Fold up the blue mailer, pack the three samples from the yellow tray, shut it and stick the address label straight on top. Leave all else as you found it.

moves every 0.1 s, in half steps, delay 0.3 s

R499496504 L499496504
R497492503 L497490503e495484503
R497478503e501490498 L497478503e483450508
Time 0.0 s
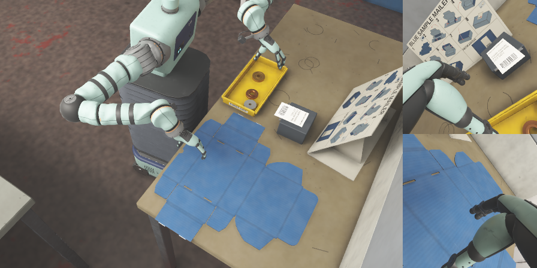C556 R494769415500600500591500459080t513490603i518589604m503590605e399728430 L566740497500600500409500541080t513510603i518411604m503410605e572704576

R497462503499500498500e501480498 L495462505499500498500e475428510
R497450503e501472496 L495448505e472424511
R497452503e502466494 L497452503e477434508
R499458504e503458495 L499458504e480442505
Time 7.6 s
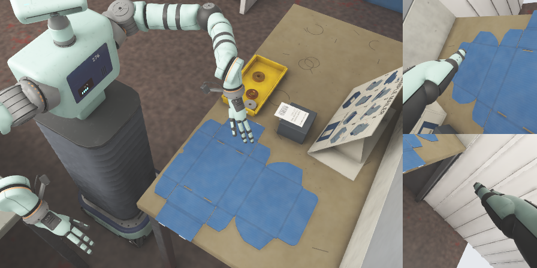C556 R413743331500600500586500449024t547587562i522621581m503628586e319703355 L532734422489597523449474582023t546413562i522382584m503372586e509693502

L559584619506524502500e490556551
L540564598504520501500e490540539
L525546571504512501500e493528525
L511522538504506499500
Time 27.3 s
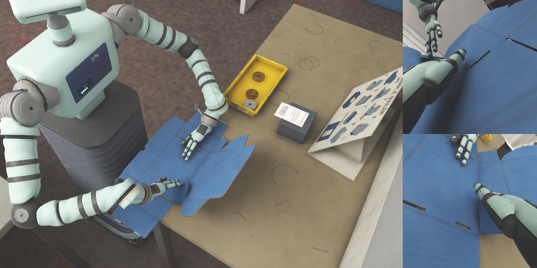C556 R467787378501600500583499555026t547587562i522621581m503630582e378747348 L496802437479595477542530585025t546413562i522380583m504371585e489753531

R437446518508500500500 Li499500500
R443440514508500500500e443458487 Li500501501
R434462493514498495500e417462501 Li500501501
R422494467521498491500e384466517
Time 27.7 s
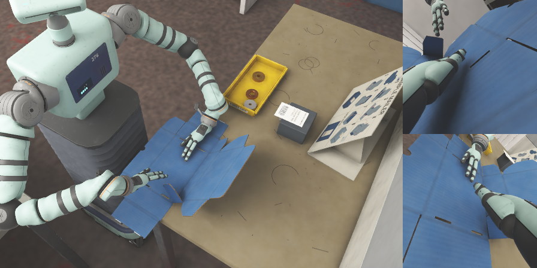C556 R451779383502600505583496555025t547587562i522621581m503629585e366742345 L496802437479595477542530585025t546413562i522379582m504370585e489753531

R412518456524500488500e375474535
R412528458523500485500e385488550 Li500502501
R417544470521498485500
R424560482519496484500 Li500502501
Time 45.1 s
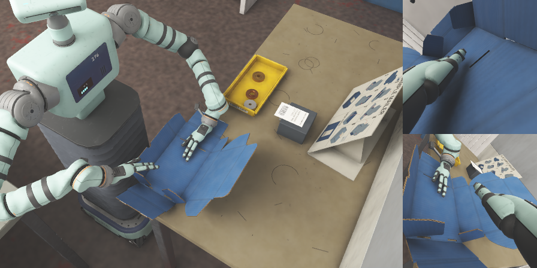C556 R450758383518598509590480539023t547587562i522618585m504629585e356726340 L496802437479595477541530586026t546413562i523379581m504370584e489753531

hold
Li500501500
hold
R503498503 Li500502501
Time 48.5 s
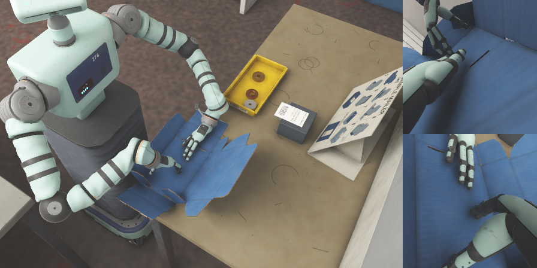C556 R470787404486599497596514523080t513490603i518589604m503590605e398745352 L496802438479595477541530586025t546413562i522380581m503370584e489753531

Rm501500501
L500506506i501503504m500532523
L500480506
L500460506i501501502
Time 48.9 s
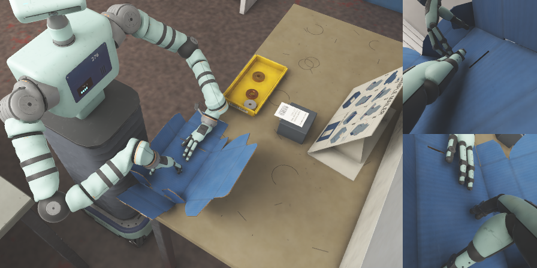C556 R470788404489599497597511522080t513490603i518589604m503590605e397746352 L496802438479595477541530586025t546413562i522380581m503370584e489753531

L502448509i500498498m501528516
L508448523509494498500i500498497m501519509
Rm501502502 L518454548511486499500i500498497m501500500
L529464570513480499500m500478487
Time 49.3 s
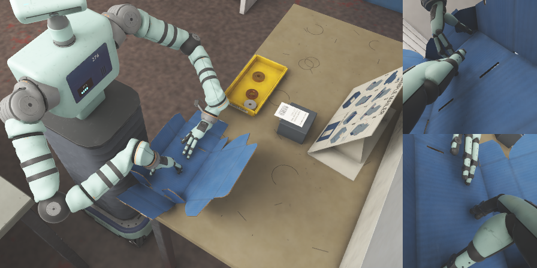C556 R470788404489599497597511522080t513490603i518589604m504589605e397746352 L496796438480596480541527587016t546413562i523382585m503385599e491750532

L536476582512476501500i500499499m500474484
Rm500503501 L544486584511476499500m500480486
Rm500504501 L554496578507478498500
Rm500504500 L564506569503482495500m500493493
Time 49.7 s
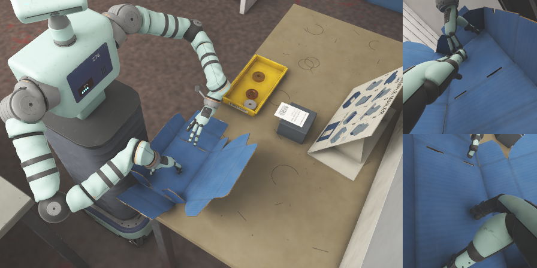C556 R471788404489599497597511522080t513490603i518589604m504588606e397746352 L502786450483597485531520593016t546413563i523380581m503389600e493741542

L573514559498486491500
Rm501504500 L581518538494488490500
L586518511494490490500
Rm501505500 L578520477494492490500
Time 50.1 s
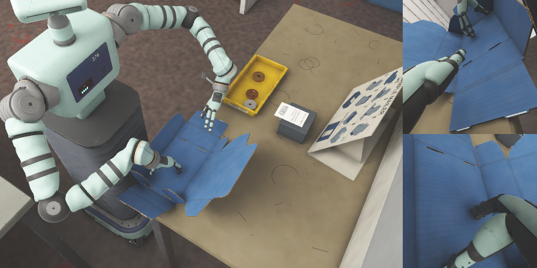C556 R471788404489599497597511522080t513490603i518589604m503588606e397746352 L515786466488598486516516597024t546413562i523379581m503373588e490734555

L561526448496492491500
L534532428498496493500
L504540416497502495500
Rm501506500 L489534433497504497500
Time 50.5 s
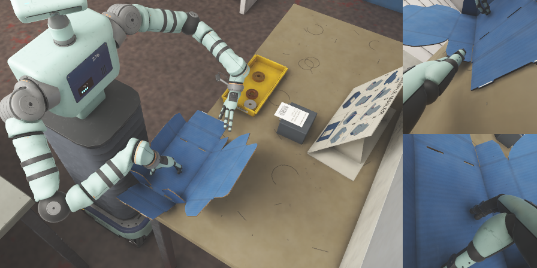C556 R471788404489599497597511522080t513490603i518589604m503588606e397746352 L532791466495598481510520597025t546413562i523379581m503371586e490738550

L490514466
Rm500506499
L497498497
Rm500506499
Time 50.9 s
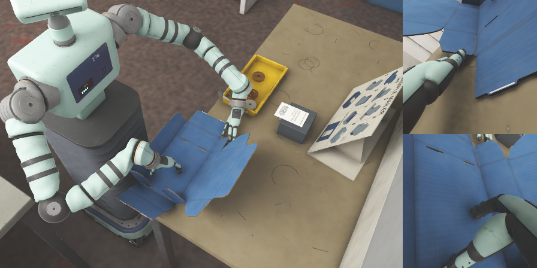C556 R471788404489599497597511522080t513490603i518589604m504588606e397746352 L534799452497598479511521597025t546413562i523379581m503371586e493746536

Rm500506500 L488490507502502499500
L470476519504504499500
Rm500507500 L457464528506506500500
L452462531506506500500
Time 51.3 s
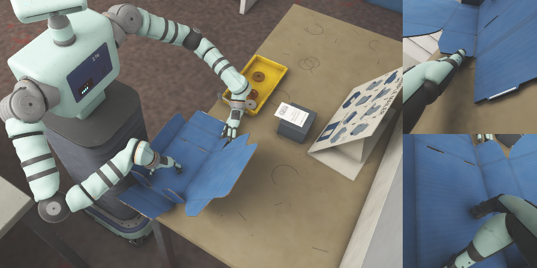C556 R470788404489599497597511522080t513490603i518589604m504589605e396746352 L533799452497598479512521597025t546413562i523379581m503371586e493746536

L448462523506508500500
L447462513508508500500
L447464496506506502500
L445468479506506502500
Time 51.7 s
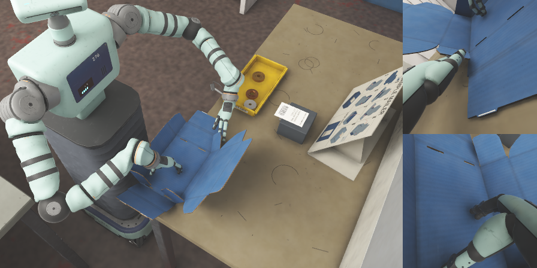C556 R470788404489599497597511522080t513490603i518589604m503589605e397746352 L524791458498599484516517597025t546413562i522380581m503371586e492741545

Rm501508500 L450474464506504500500
L457482451508498500500
L464490443508494500500
L473500437509492498500
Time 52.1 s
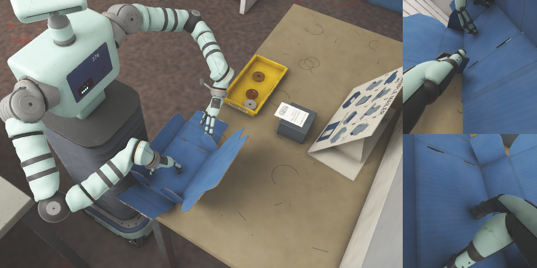C556 R470788404489599497597511522080t513490603i518589604m503589605e397746352 L512784456498599489520511597024t546413562i522380582m503371586e493735550

L488510437509492498500m501499499
L504520439508492500500
L508520455506494500500
Rm500508499 L506510479
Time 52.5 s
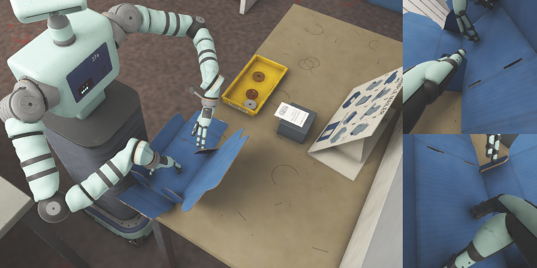C556 R470788404489599497597511522080t513490603i518589604m504589606e397746352 L505784443500600496515504599024t546413562i523379581m503371586e497736540

L503500497
hold
Lm500500499
hold
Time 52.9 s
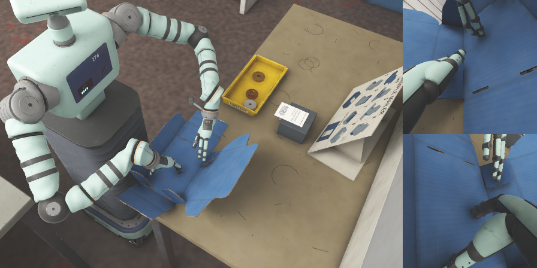C556 R470788404489599497597511522080t513490603i518589604m504589606e397746352 L506787435500600500512500599025t546413562i523379581m504371585e499739530

hold
hold
Lm499501501
hold
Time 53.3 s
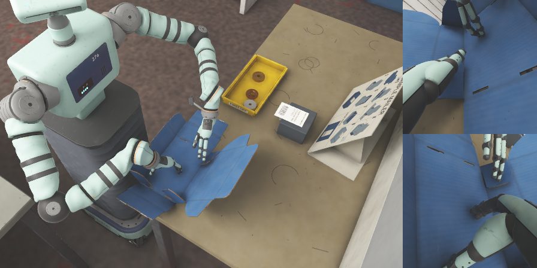C556 R470788404489599497597511522080t513490603i518589604m504590605e396746352 L506787436500600499512501599025t546413562i523379581m504371585e499739530

L503500503
Lm499501501
Rm500508499
Lm499501501
Lm499501501
Rm500509498 L497496503
L471488523499500502500
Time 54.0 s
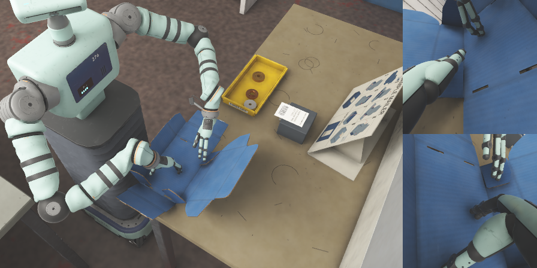C556 R470788404489599497597511522080t513490603i518589604m504590605e396746352 L507787436500600499512501599024t546413562i523379581m504371585e499739530

L446478546498500506500m499500501
Rm499509499 L440464554496500507500
L444454555496500507500m500499500
L453444554498500508500
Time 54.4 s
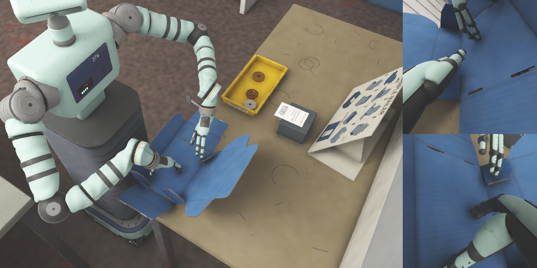C556 R470788404489599497597511522080t513490603i518589604m504589605e396746352 L502786439499600499512501599024t546413562i523379581m503372586e499738533

L463440554498502508500m501500500
L477454570497506510500m501500499
L490474593499508512500
L495488604499510512500m500500499
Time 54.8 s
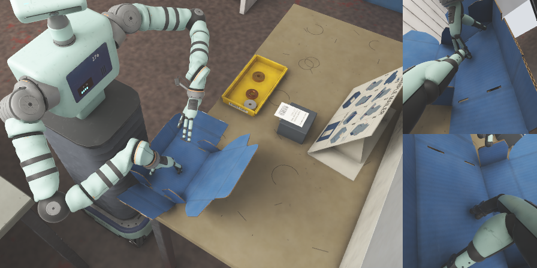C556 R470788404489599497597511522080t513490603i518589604m503590605e396746352 L491775451495600496511505599025t546413562i523379581m503371586e496731547

L495498606499512512500
L493510606499510510500
Rm500508500 L492522599498510508500
Rm501508500 L489544582500510506500
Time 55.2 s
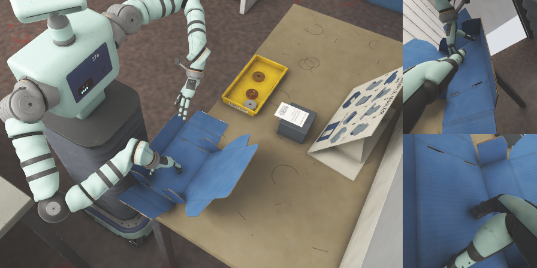C556 R470788404489599497597511522080t513490603i518589604m503590605e396746352 L488770471488599494517508598025t546413562i523379581m504371585e488717564

L485566558500508506500
L483578526502504507500
L482576497503504505500
L485548471
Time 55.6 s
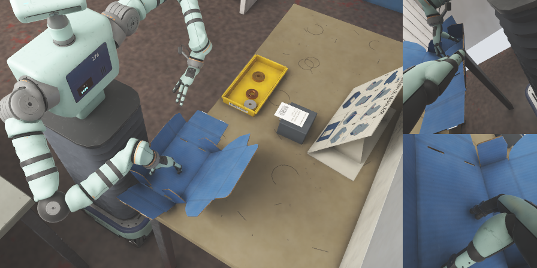C556 R470788404489599497597511522080t513490603i518589604m503590605e396746352 L485778491482598494524510597025t546413562i523379581m504371585e477705575

Rm501508499 L489520458502500501500
L495504472
L499498489
hold
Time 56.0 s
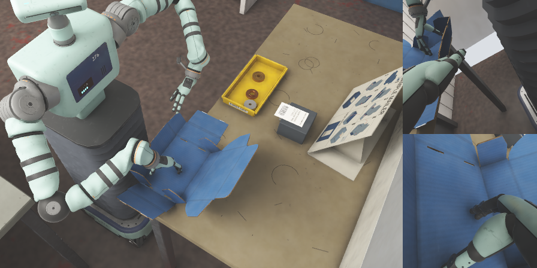C556 R470788404489599497597511522080t513490603i518589604m503590606e396746352 L481791489479598495526510596025t546413562i523379581m504371585e477718574

hold
L523482483502504499500
L545464464504508499500
L548458451506510500500m500499500
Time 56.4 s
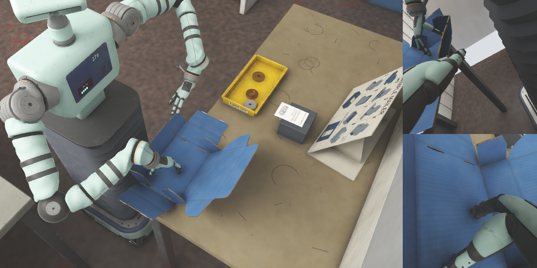C556 R470788404489599497597511522080t513490603i518589604m503590606e396746352 L480792486479598496526510596025t546413562i523379581m504371585e478721572

L542458445508512500500
Rm501505499 L527458439515512500500
Rm501503499 L509460434522510502500m499499499
L493464432529508501500m498499499
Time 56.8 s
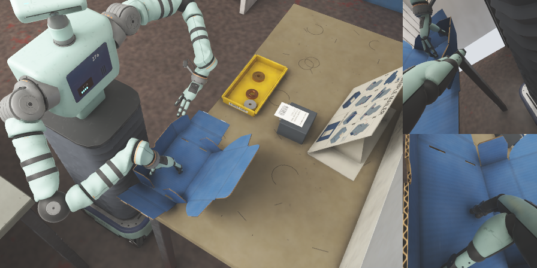C556 R470788404489599497597511522080t513490603i518589604m503593605e396746352 L489785479479598501532506595024t546413562i523379581m504372586e484722566

Rm502499501 L480468435533508500500m497496495
R496506501m504496502 L468474442536508497500
Rm504493503 L460480450536510495500m495493491
Rm505490504 L453488460534512490500m495496495
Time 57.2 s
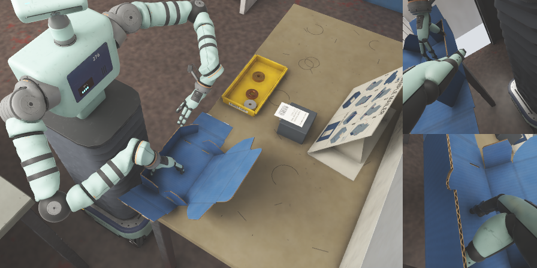C556 R471788404489599497597511522080t513490603i518589604m501598603e397746352 L490777466479596520540489591021t546413562i523379581m508378593e497724550

Rm505488504 L452496471530514489500m496497496
Rm504486504 L469498485518510494500
Rm504484504 L488498497505504497500
Rm504482504 Lm500499499
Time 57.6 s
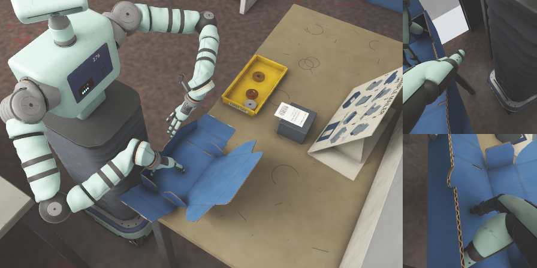C556 R471788404489599497597511522080t513490603i518589604m502600603e397746352 L482774457488588547546464581025t546413562i523379581m503370584e506721528

Rm503481504
Rm502481503
Rm502482503 Lm501500501
Rm501482503 Lm501501502
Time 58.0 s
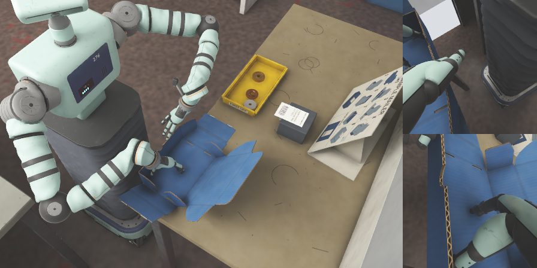C556 R471788404489599497597511522080t513490603i518589604m504596604e397746352 L479774456491585551548458577026t546413562i523379581m502369582e508719521

Rm501483503 Lm501502503
Lm501501502
Rm500484502
Lm500502502
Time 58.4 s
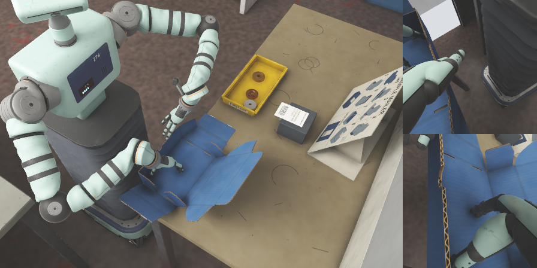C556 R471788404489599497597511522080t513490603i518589604m505591605e397746352 L479774456491585551548459577026t546413562i523379581m503368583e508720521

hold
Rm499487502 L496498499
Rm499489502 L495498497
Rm499491502 L495496497
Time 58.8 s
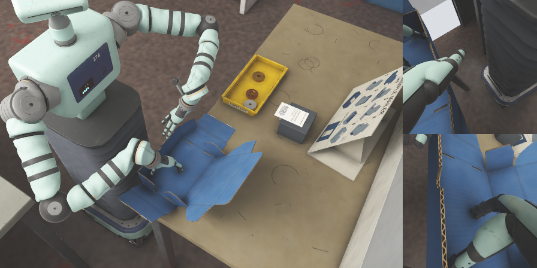C556 R471788404489599497597511522080t513490603i518589604m505587605e397746352 L479774456491585551548459577024t546413562i523379581m504372587e508720521

Rm499492502
Rm499493502 Lm500497496
Rm499494502
Rm499495502
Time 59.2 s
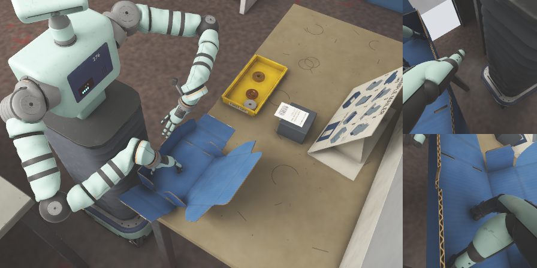C556 R471788404489599497597511523080t513490603i518589604m505585605e397746352 L479774455491585551548459577023t546413562i523379581m504374589e508720521

Rm498495502
Rm498496502 L505498497499498502500
Rm498497502 L539492486493496502500
Rm498497502 L572482480486492505500m499498497
Rm498498501 L566466495478488506500m499497497
L543456516471482509500
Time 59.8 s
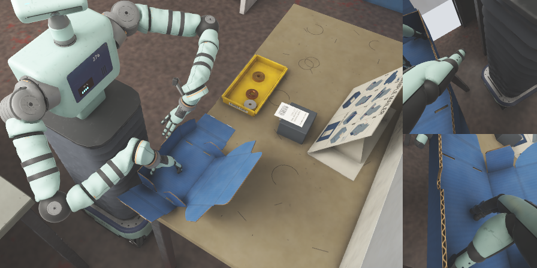C556 R471788404489599497597511523080t513490603i518589604m504586606e397746352 L480774455490586550548460578023t546413562i523379581m505374589e508720521

L525464548471480509500m496496495
Rm502492502 L513482576473478509500m497497495
Rm503492502 L504496588473478509500m499498497
Rm503491502 L496508586473478507500
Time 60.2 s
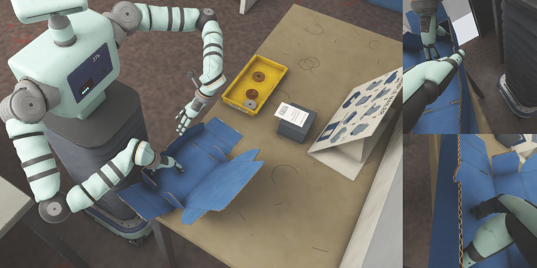C556 R471788404490599497597511522080t513490603i518589604m500592605e397746352 L492767455480592533541477588024t546413562i523379581m505372588e507718530

L483526578476478506500
Rm504490502 L472544573476478504500
L464554571476476504500
Rm505489502 L461556568476476504500
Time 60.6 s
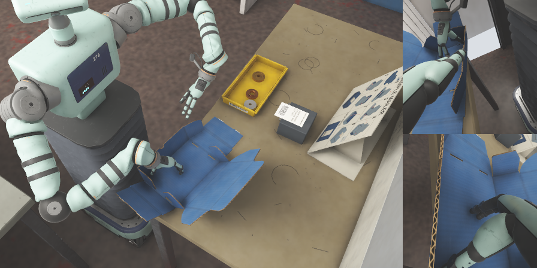C556 R471788404490599497597511522080t513489603i518589604m500592605e397746352 L493768472471595509527499596024t546413562i523379581m504373588e495715556

L463560563475476502500
Rm505489502 L463568554475478500500
L468580533478480496500
Rm504489502 L472590511481480495500
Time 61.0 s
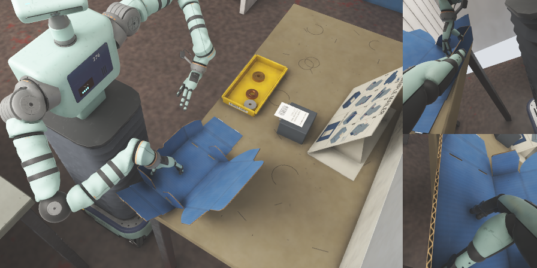C556 R471788404490599497597511522080t513490603i518589604m501591605e397746352 L486778485469594488511516598024t546413562i523379581m504373588e479711574

L476596498481482493500
L479588492483484493500
L485552494489490495500
Rm503490503
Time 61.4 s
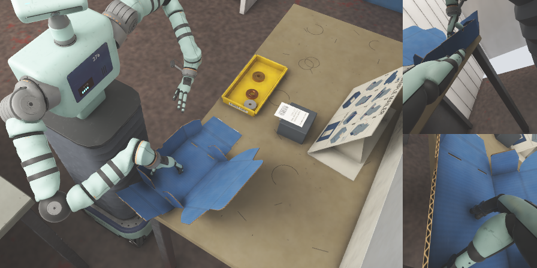C556 R471788404489599497597511522080t513490603i518589604m503590605e397746352 L480796492474591467495533594024t546413562i523379581m504373588e462725581

Rm503491503
Rm501496502 L499498498
Rm501498502 L503498495
Rm501499501 L524498481500504500500e533504486
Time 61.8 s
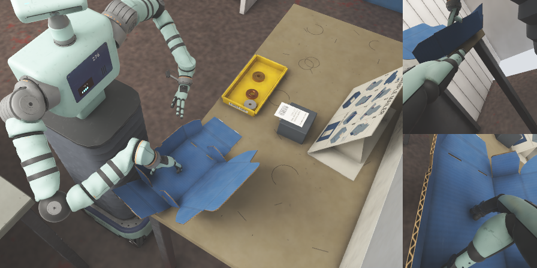C556 R471788404489599497597511522080t513490603i518589604m506585605e397746352 L477808491480588457489542590024t546413562i523379581m504373588e451740579

Rm500500501 L544498466500510500500
Rm500501501 L553498458501514498500
Rm500502501 L555498457499514498500
Rm499503501 L553498458499514498500
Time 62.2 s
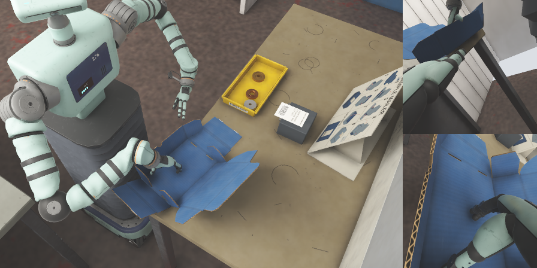C556 R471788404489599497597511522080t513490603i518589604m506584606e397746352 L481809488479588457492542590024t546413562i523379581m504373588e454741578

Rm499504501 L551496458501514498500
Rm498505500 L548488459501512498500
Rm498506500 L541476463499510496500
Rm498507500 L527456468499506496500m497497496
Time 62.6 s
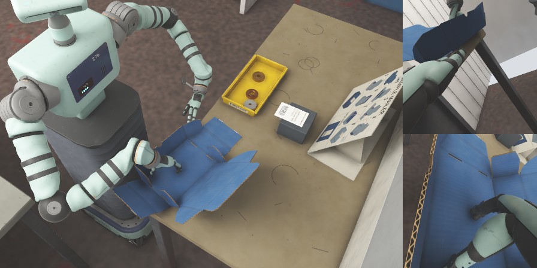C556 R471788404489599497597511522080t513490603i518589604m506584606e397746352 L491809480476588458501543590024t546413562i523379581m504373588e466746569

Rm498507500 L516438471501504496500m488493492e532466498
Rm499508500 L509434467503508497500m484490490e536460497
L498442460504512499500m491494493e539468487
Rm498509499 L490452454504516501500
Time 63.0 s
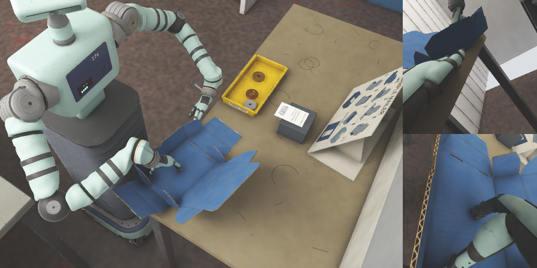C556 R470788405489599497597511522080t513490603i518589604m504586606e397746352 L499802473475588460512543589020t546413562i523379581m516380594e474746562

Rm498510499 L486464451504518501500m500496494
Rm498511499 L488478466502512501500
Rm497511499 Lm501496493
Rm497512498 Lm502496493
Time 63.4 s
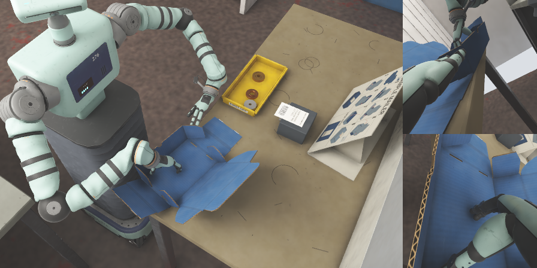C556 R470788404489599497597511523080t513490603i518589604m504586606e397746352 L498791464472590466522541589023t546413562i523379581m502374589e483739559

Rm497513498 Lm502496493
Rm497513498 Lm502496493
Rm497512498 Lm502497493
Rm498513498
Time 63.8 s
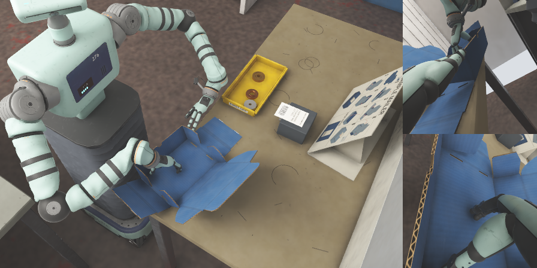C556 R470788404489599497597511523080t513490603i518589604m504587606e397746352 L497789461471590467525540588024t546413562i523379581m502373588e486739556

Lm502499496
L502498499m501497493
L505498497m501499498
hold
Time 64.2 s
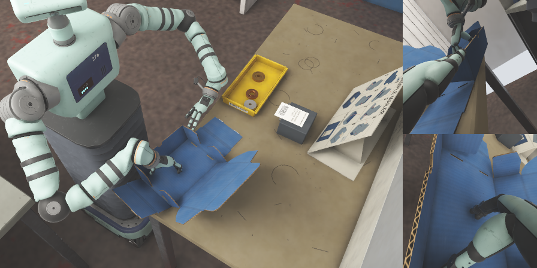C556 R470788404489599497597511523080t513490603i518589604m503590605e397746352 L497789461471590467525540588025t546413562i523379581m503371583e486739556

L501500498m501500502
hold
Rm499507499 Lm500501503
Lm500502503
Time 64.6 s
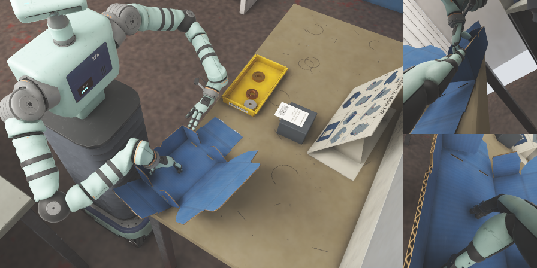C556 R470788404489599497597511523080t513490603i518589604m503592605e397746352 L497789461471590467525540588026t546413562i523379581m504369580e486739556

Rm499506500 L518504511498502499500m500502503
Rm499505500 L548512531494504500500m500502503
Rm499504500 L569518543491504502500
Rm499503500 L574522547491504502500e498526477
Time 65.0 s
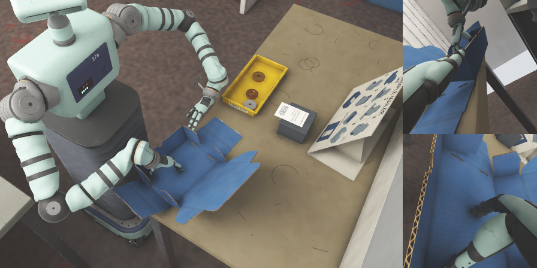C556 R470788404489599497597511523080t513489603i518589604m503593605e397746352 L497789461471590467525540588026t546413562i523379581m504369582e486739556

R503500497500508506500 L574510549494504498500m499500501e497530474
R508482494500522506500m500503500 L572488554499506496500e501518480
R510458494499528504500t500502501i500499501m500496501 L566466555506506493500e510502486
R507434496499526502500t500508502i500495502m501492501 L559446551511504489500e516482496
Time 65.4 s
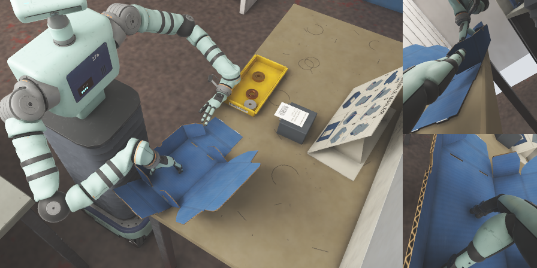C556 R470788404489599497597511523080t513490603i518589604m503593605e396746352 L510793469469587462527546584025t546413562i523379581m504371585e485743553

R502420499499518502500t500519504i500488503m501488501 L542428538514502485500
R495416503499510502500t500501500i500499500m500498499 L522410518519502482500
R488430507499512502500t500509502i500495501m500496500 L502408492520504478500
R482454512501522502500t500494498i500503498m500500499 L487418470515506473500
